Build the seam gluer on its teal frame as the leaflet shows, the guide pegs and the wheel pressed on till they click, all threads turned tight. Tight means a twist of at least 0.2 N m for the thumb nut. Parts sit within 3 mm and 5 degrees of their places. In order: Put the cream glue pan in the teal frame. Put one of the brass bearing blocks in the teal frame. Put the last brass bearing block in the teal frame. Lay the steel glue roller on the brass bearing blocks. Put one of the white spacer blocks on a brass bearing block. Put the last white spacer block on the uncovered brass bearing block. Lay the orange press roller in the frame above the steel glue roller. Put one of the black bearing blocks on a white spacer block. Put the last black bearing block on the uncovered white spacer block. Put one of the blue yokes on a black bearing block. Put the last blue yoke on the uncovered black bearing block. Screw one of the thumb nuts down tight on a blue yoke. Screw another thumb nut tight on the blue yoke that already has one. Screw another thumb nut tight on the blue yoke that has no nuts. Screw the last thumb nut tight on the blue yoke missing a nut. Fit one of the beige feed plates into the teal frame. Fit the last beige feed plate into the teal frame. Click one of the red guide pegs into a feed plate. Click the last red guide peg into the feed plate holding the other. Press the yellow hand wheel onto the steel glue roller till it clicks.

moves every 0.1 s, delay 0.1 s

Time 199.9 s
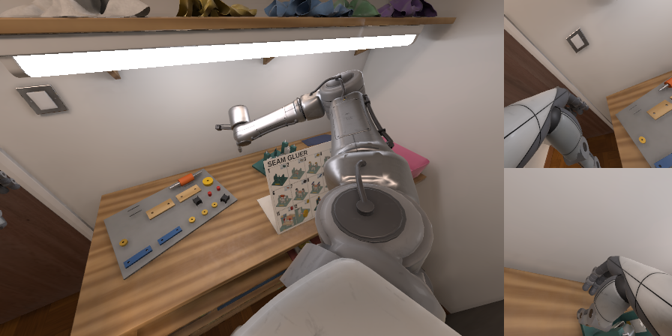C541 R483622428501600501496499600033t515526634i525575635m507576635r489576631e560539368 L375571305500600500570500428104t509510633i525388635m506387635r489387631e360547207 E456541

R449508482500482500500
R450509482500482500500
R450508482500483501500
R449508483499483501500e466512504
R449508483500482501500e463509502 Le499503502
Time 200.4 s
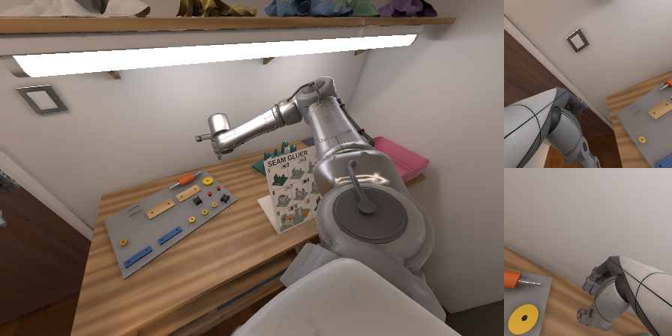C541 R456627419500600501465499594033t515526634i525575635m507576635r489576631e545545371 L375571305500600500570500428104t509510633i525388635m506387635r489387631e360547207 E456541

R449509482500482501500
R450510482500483500500
R450509483500483501500
R459519485500486501500
R470528489500489501500e469521495
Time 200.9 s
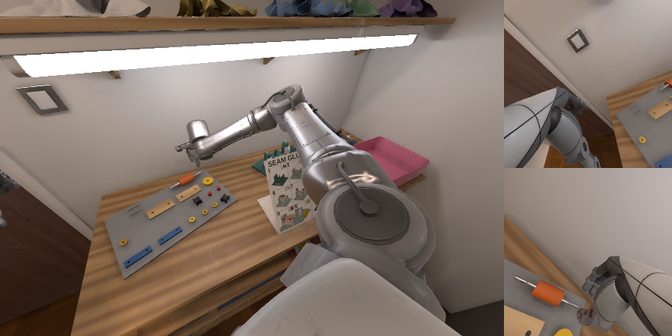C541 R430633411500600500437500578033t515526634i525575635m507576635r489576631e527551370 L375571305500600500570500429104t509510633i525388635m506387635r489387631e360548207 E456541

R484528494500494500500
R494521497
R500511499
R502503499501500501500
hold
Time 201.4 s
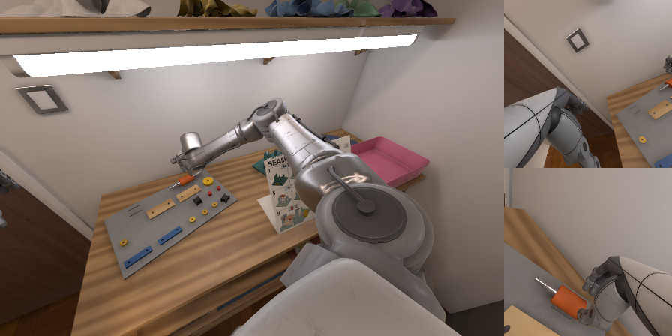C541 R424644408501600500432501573033t515526634i525575635m507576635r489576631e521557369 L376571305500600500570500428104t509510633i525388635m506387635r489387631e361548207 E456541

R501499499
hold
hold
hold
hold
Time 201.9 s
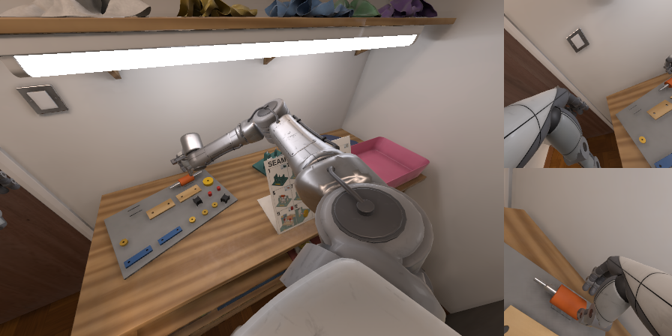C541 R424644409500600500432500573033t515526634i525575635m507576635r489576631e521557369 L376571305500600500570500428104t509510633i525388635m506387635r489387631e360548207 E456541

hold
hold
R502499499
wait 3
Rt499495500i500505500m500505500r500505500
Rt499492500i500509500m500508500r500509500
hold
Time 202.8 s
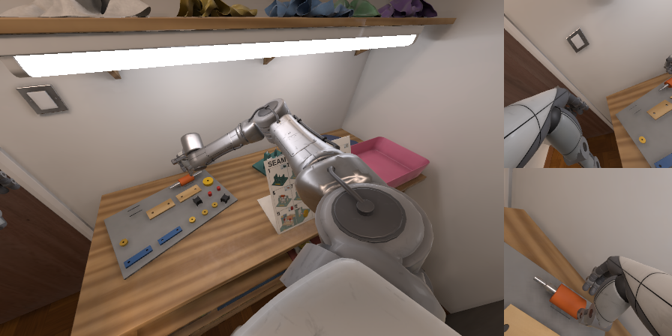C541 R424644409500600500432500573038t514524634i525578635m507578635r489578631e522557369 L376571305500600500570500428104t509510633i525388635m506387635r489387631e360548207 E456541

hold
hold
hold
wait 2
R498502496
R494506492
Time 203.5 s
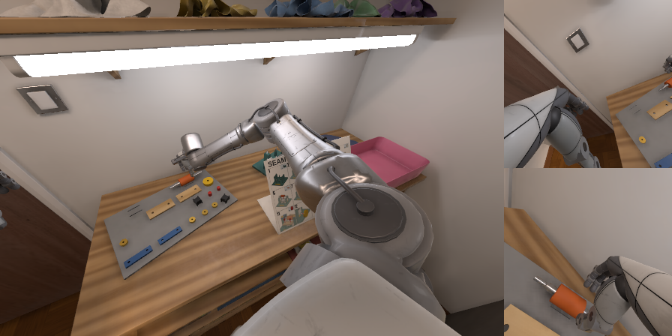C541 R424644409500600500432500573049t513518634i525584635m507583635r489585631e522557369 L376571305500600500570500428104t509510633i525388635m506387635r489387631e360548207 E456541

R492512490499500500500
R493517491
R495519493
R498516496
R500511498
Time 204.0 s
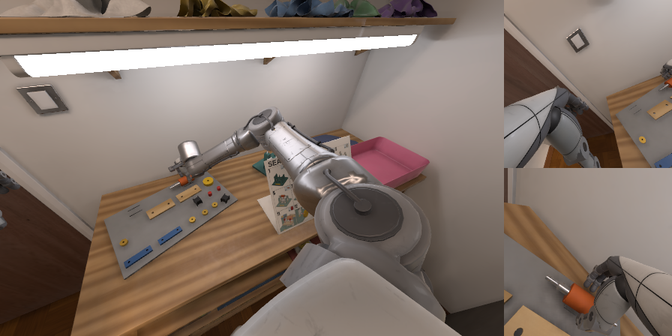C541 R420652405500600499432501573049t513518634i525584635m507583635r489585631e518564367 L376571305500600500570500428104t509510633i525388635m506387635r489387631e361548207 E456541

R501504499
hold
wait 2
Rt501504500i500497500m500497500r500497500
Rt501505500i500496500m500495500r500495500
Rr500495500
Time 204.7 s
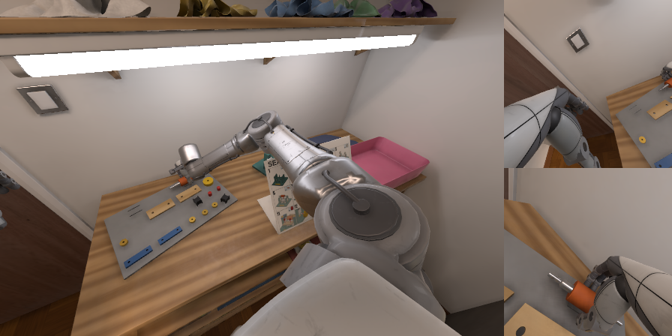C541 R420654405500600499432501573046t514520634i525582635m507582635r489583631e518565367 L376571305500600500570500428104t509510633i525388635m506387635r489387631e360548207 E456541

Rt500503500i500496500m500495500r500495500
R501499499t500503500m500496500r500495500
Ri500497500m500496500r500495500
Rt500498500i500497500m500501500r500495500
Rm500501500r500501500
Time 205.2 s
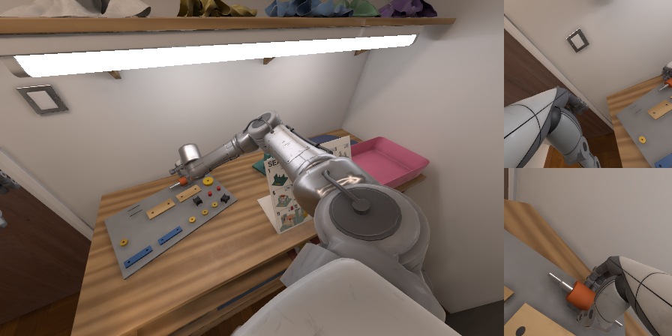C541 R420654405500600499432500573037t514523634i525577635m507576635r489576632e518566367 L376571305500600500570500428104t509510633i525388635m506387635r489387631e360548207 E456541

Ri500497500r500501500
Rt500501500i500501500r500499500
Rt501511498i499496499m500497499r500498499
Rt502522495i499490498m500494498r500496499
Rt502528493i499486497m500492498r500495499
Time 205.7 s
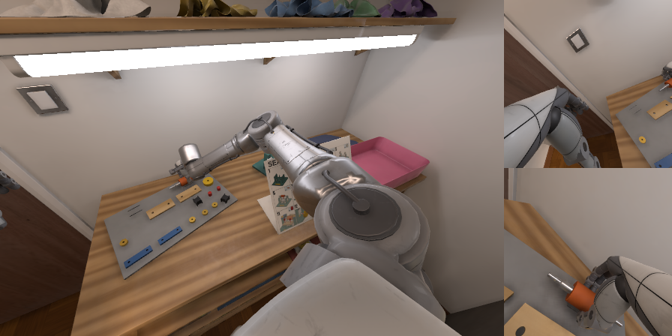C541 R420654405500600499432501573037t514523634i525576635m507577635r489576632e518566367 L376571305500600500570500428104t509510633i525388635m506387635r489387631e360548207 E456541

Rt502526493
Rt502526493i499485496m499491498
Rt502526493
Rt502527492r500495499
Rt502527492m500492498
Rt502527492
Rt502527492
Rt502527492
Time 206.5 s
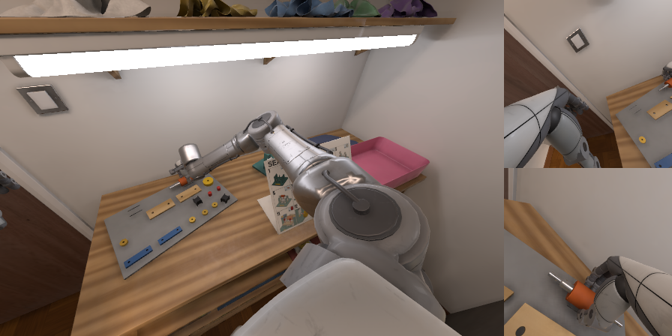C541 R420654405500600499432501573033t514525634i525575635m507575635r489575632e518566367 L376571305500600500570500428104t509510633i525388635m506387635r489387631e360548207 E456541

R501494499t502527492
R501487499t502527492e497491501
R503474500t502527492m500492497e502482503
R506460501t502527492e506474505
R515453503t502527492e516469506
R526454505500500500500t502527492e525466506
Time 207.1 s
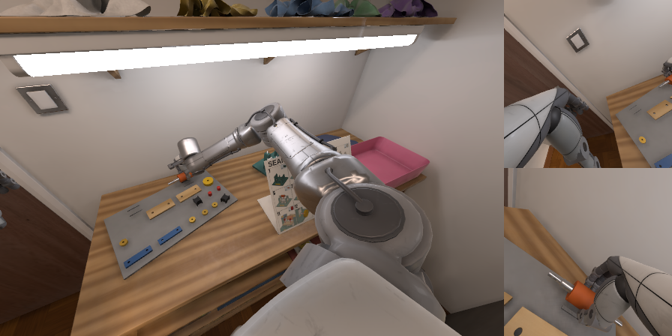C541 R422642405500600500432500573033t514525634i525575635m507575635r489575632e523555369 L376571305500600500570500428104t509510633i525388635m506387635r489387631e361548207 E456541

R537461509t502527492
R546471512t501527492
R551480513t501527492
R554486513t501527492
R555488514t501527492e540486497
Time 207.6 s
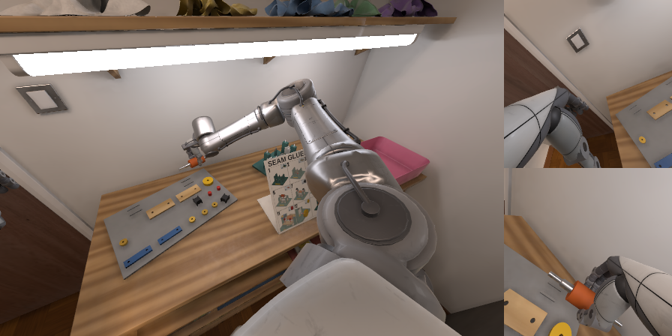C541 R443626411500600500432500573033t514525634i525575635m507575635r489575632e545543370 L375571305500600500570500428104t509510633i525388635m506387635r489387631e360548207 E456541

R554489514t501527492e540484494
R554489513500499500500t501527492e536486493
R554489513t501527492e536487491
R553488513t501527492e533487490
R553489513t501527492e530487489
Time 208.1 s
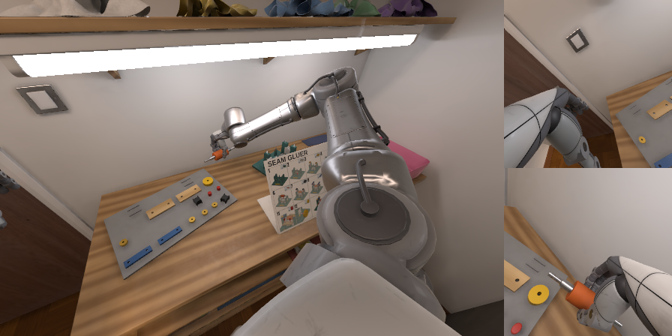C541 R471621419499600500431499572033t514525634i525575635m507575635r489575632e566535366 L375571305500600500570500428104t509510633i525388635m506387635r489387631e360548207 E456541

R553489513t501527492
R553488513t501527492
R553487513t501527492
R553488513500500499500t501527492
R553488513t501527492
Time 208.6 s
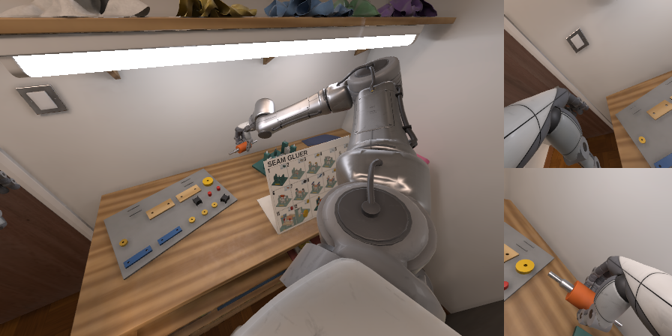C541 R498616427499600500431499572033t514525634i525574635m507575635r489575632e583529358 L375571305500600500570500428104t509510633i525388635m506387635r489387631e360548207 E456541

R552488513t501527492
R552490513t501527492
R553493513500499500500t501527492
R551502512t501527492
R548515511t501527492
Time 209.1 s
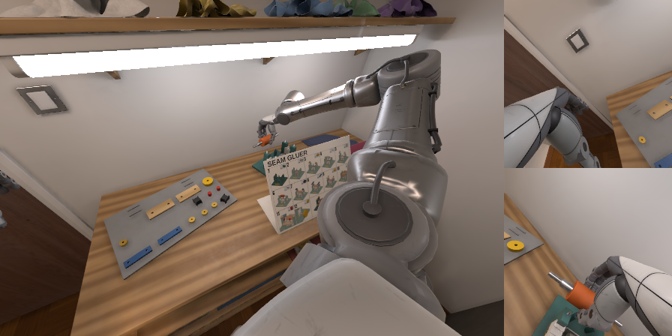C541 R523613434499600500430500572033t514525634i525574635m507575635r489575632e591526352 L375571305500600500570500428104t509510633i525388635m506387635r489387631e360548207 E456541

R537528508t501527492
R524538505t501527492e489512511
R512538502t501527492e485512513
R504528500t501527492
R501516498t501527492
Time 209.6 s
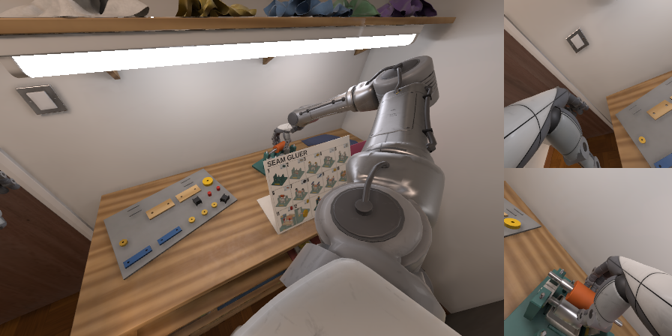C541 R540629438499600499430500572033t514525634i525574635m507575635r489575632e589531354 L375571305500600500570500428104t509510633i525388635m506387635r489387631e360548207 E456541

Rt501527492
R500499498t501527492
Rt501527492
Rt501527492
Rt501527492
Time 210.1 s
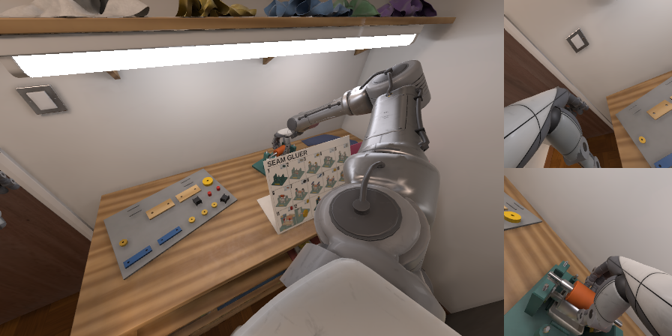C541 R540632438500600500430500572033t514525634i525574635m507575635r489575632e589532355 L375571305500600500570500428104t509510633i525388635m506387635r489387631e360548207 E456541

Rt501527492
Rt501527492
Rt501527492
Rt501527492
Rt501527492
R499497498t501527492
Rt500527492
Rt500527492
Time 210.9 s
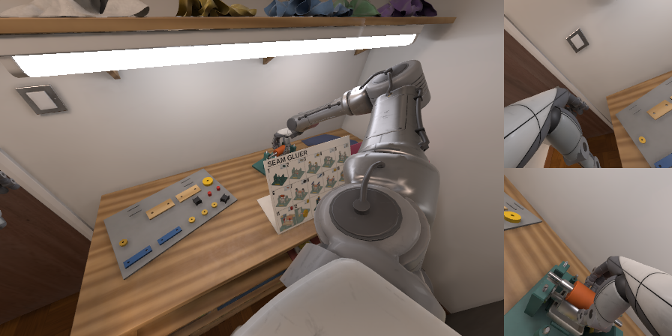C541 R540632438500600500430500572033t514525634i525574635m507575635r489575632e589532355 L375571305500600500570500428104t509510633i525388635m506387635r489387631e360548207 E456541

R499498498t500527492
Rt500527492
Rt500527492
R501499498501499500500t500527492
R502500497t500527492
R502502497500499500500t500527492
R501505498t500527492
R500506498t500527492
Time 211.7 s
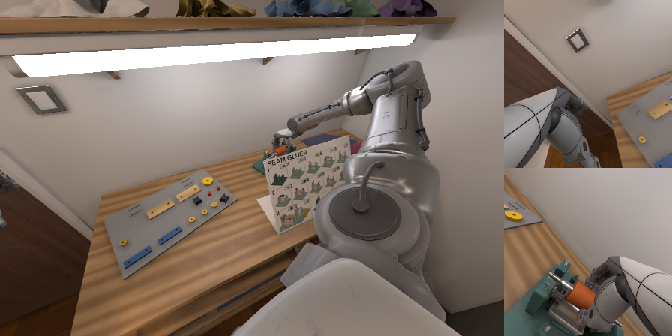C541 R541634438500600500429500571033t514525634i525574635m507575635r489575632e589533355 L375571305500600500570500428104t509510633i525388635m506387635r489387631e360548207 E456541

R499505499t500527492
Rt500527492
R500500498t500527492
Rt500527492
Rt500527492
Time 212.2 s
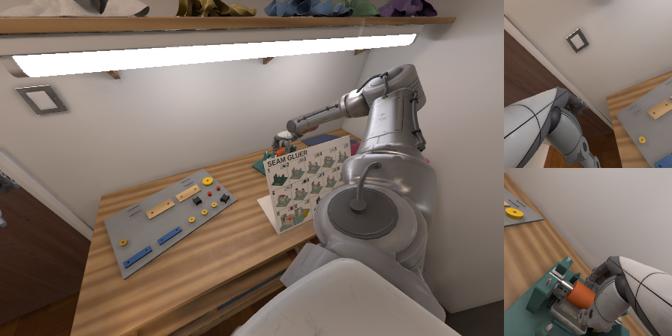C541 R541636438500600500429500571033t514525634i525574635m507575635r489575632e588534356 L375571305500600500570500428104t509510633i525388635m506387635r489387631e360548207 E456541

Rt500521494i499489497m500494498r500496499
Rt500507498i500496499m500498499r500499500
Rt500499500i500501500m500501500r500501500
hold
Ri500501500m500501500r500501500
Rt500500499i500501500m500501500r500501500
Rt500498500i500503500m500503500r500503500
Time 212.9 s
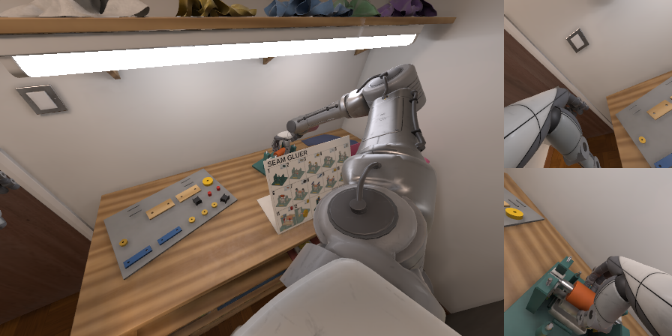C541 R541636438500600500429500571038t514523634i525577635m507577635r489577632e588534356 L375571305500600500570500428104t509510633i525388635m506387635r489387631e360548207 E456541

Rt499497500i500504500m500503500r500504500
Ri500502500m500503500
Rt500499500i500501500r500502500
hold
hold
R500491498i500501500
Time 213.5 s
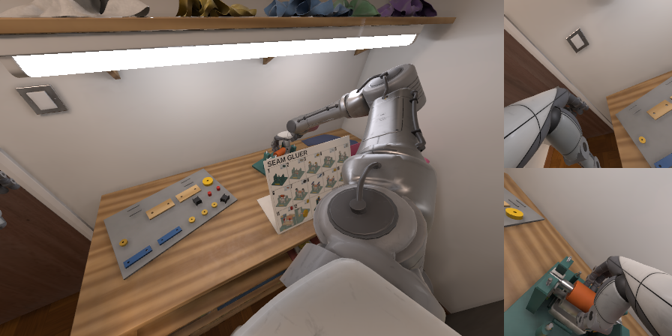C541 R541636438500600500429500571044t514520634i525580635m507580635r489581632e588534356 L375571305500600500570500428104t509510633i525388635m506387635r489387631e360548207 E456541

R500481498
R499467497
R498456496500502500500
R494452492500507500500
R489456488500512500500
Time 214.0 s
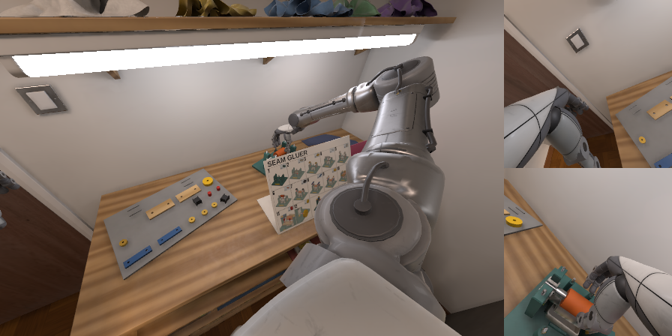C541 R540624437500600500430500571044t514520634i525581635m507581635r489581632e592529352 L375571305500600500570500428104t509510633i525388635m506387635r489387631e360548207 E456541

R485468485500516500500
R484480484500518500500
R483486484500519501500
R483486485500519501500
R484486486500518500500
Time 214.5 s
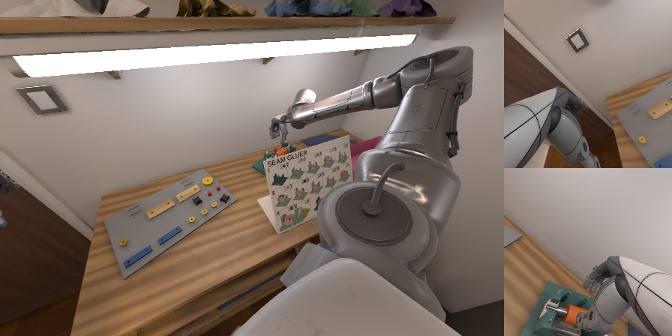C541 R532609430500600500455500590044t514520634i525581635m507581635r489581632e599524345 L375571305500600500570500428104t509510633i525388635m506387635r489387631e360548207 E456541

R486487486500516500500
R489490489500513501500
R493493492500509501500
R496496496500504500500
hold
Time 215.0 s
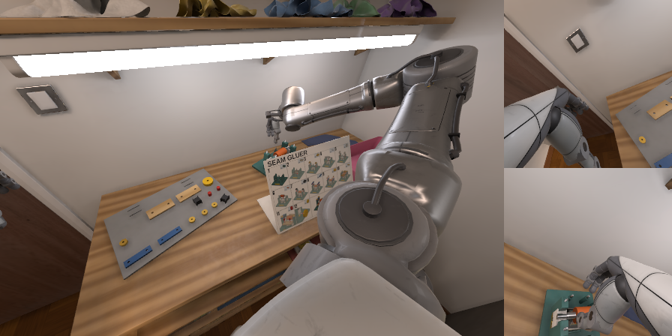C541 R527604425499600500478499597044t514520634i525581635m507581635r489581632e599524346 L375571305500600500570500428104t509510633i525388635m506387635r489387631e360548207 E456541

hold
hold
R499498499501499500500
R494497501502497500500
R483494504505492501500
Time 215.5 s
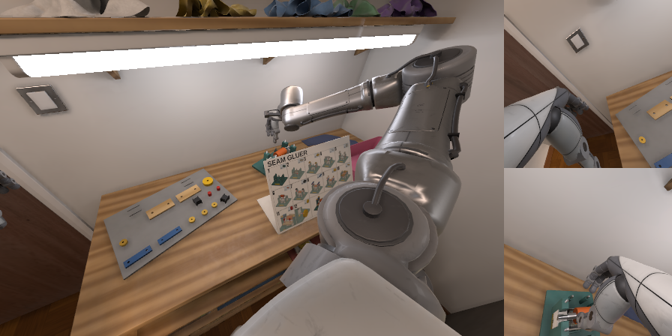C541 R526604426499600501477499597044t514520634i525581635m507581635r489581632e599524346 L375571305500600500570500428104t509510633i525388635m506387635r489387631e360548207 E456541

R469491507508486502500
R456488508511480502500
R444485506513474502500e480503516
R432483501516467502500e475504519
R421483492518461502500e471507521
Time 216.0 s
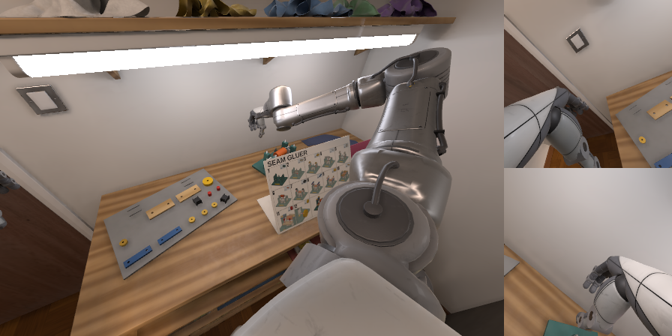C541 R501598430492598520441479578044t514520634i525581635m507581635r489581632e590526352 L375571305500600500570500428104t509510633i525388635m506387635r489387631e360548207 E456541

R414487479520455502500e468511522
R412490465521450501500e465513522
R414497449521446499500
R422505436522442497500
R434515427523439496500e457521520
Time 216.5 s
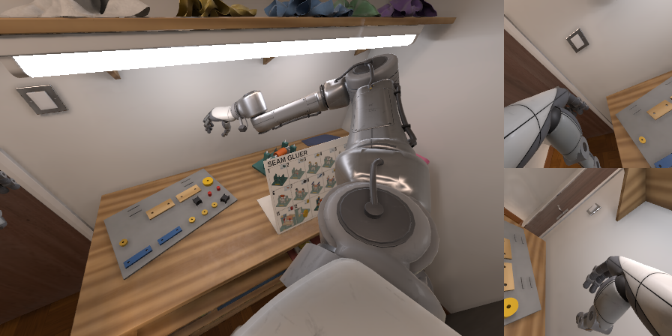C541 R456595411467587536406467491044t514520634i525581635m507581635r489581632e573531363 L375571305500600500570500428104t509510633i525388635m506387635r489387631e360548207 E456541

R451524424523438494500e455523518
R470535426523438491500e455522515
R488540434522438489500e455519512
R504544446521439486500e453518510
R517544460520441484500e456514507
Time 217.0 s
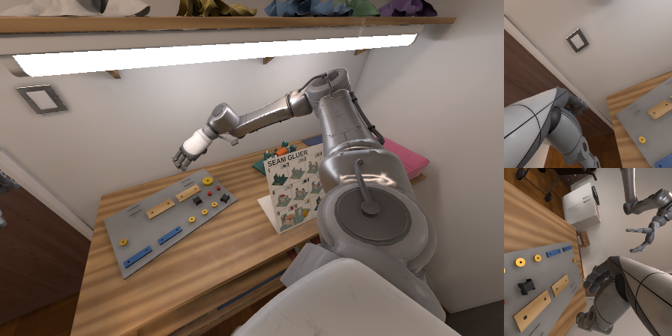C541 R442612376447582521468503405044t514520634i525581635m507581635r489581632e552540369 L375571305500600500570500428104t509510633i525388635m506387635r489387631e360548207 E456541

R526542474517444483500e456513505
R532538486514448481500e458513502
R535530497512453479500e460512501
R535524505510458478500e461510499
R532514510507464478500e464508499
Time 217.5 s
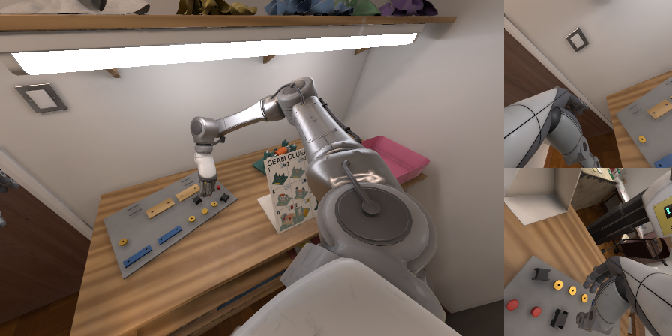C541 R457630369462593502551523417044t514520634i525581635m507581635r489581632e538545371 L375571305500600500570500429104t509510633i525388635m506387635r489387631e360548207 E456541

R529510511505471479500e469510498
R524503512504477481500e472506497
R520502511504482483500e476508497
R514498509503486487500e482506498
R509497506502491491500e486505498
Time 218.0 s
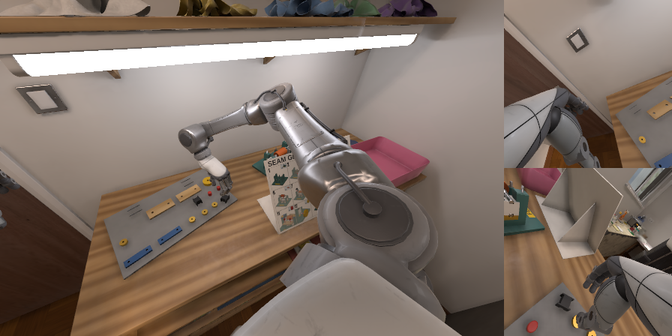C541 R470634375493600499586505450044t514520634i525581635m507581635r489581632e525547370 L375571305500600500570500428104t509510633i525388635m506387635r489387631e360548207 E456541

R506498503501496494500
hold
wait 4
R501499499
R501500499
hold
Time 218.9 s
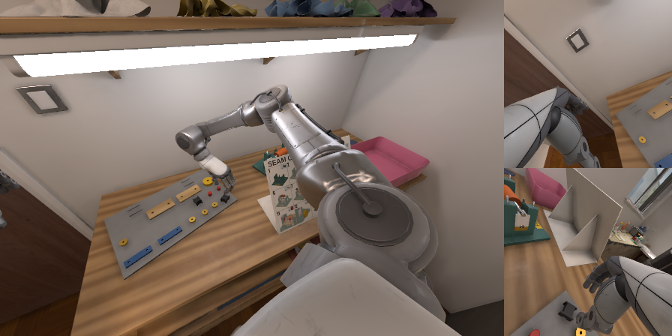C541 R473634377500600500589500455044t514520634i525581635m507581635r489581632e522548369 L375571305500600500570500428104t509510633i525388635m506387635r489387631e360548207 E456541

hold
R501499499
Rr500499500
R500502498500499500500t501503500i500496500m499497500r500496500
R499507496t500504500i499498500m499499500
R497514492t500499500i499500500r500499500
R496519490t500501500i500499500m500498500r500500499
